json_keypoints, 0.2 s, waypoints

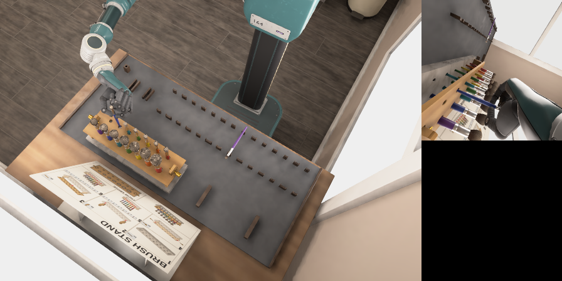R 591 -256 176, 91 30 -28, -31 95 2, 0, tips 17 34 106, 19 54 108, 7 44 69, -10 41 61, -22 40 55. Base. Camera 857 161 1083, -36 -14 -92, -48 88 6
{"arm": {"points": [481.2, -292.9, 209.6, 593.7, -266.0, 176.3, 587.5, -247.0, 176.7], "thumb": [17.4, 34.3, 106.1], "index": [18.8, 54.0, 108.0], "middle": [6.8, 43.8, 68.8], "ring": [-9.6, 41.1, 61.1], "little": [-21.5, 40.0, 55.3]}, "base": [0.0, 0.0, 0.000]}

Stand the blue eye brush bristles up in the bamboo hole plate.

{"arm": {"points": [482.0, -293.0, 197.9, 594.6, -266.1, 164.5, 588.4, -247.1, 164.9], "thumb": [17.3, 35.1, 105.1], "index": [18.8, 51.2, 106.6], "middle": [6.7, 43.8, 69.2], "ring": [-9.7, 40.4, 61.5], "little": [-20.4, 39.5, 55.9]}, "base": [-0.1, -0.2, 0.000]}
